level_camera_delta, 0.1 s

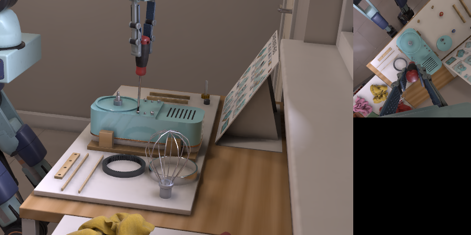R -65 342 1391, 0 100 1, 60 -1 80, 31. Base. Camera 1366, 2 35 93, 100 -6 0

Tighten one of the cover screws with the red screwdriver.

R498504498499531501491
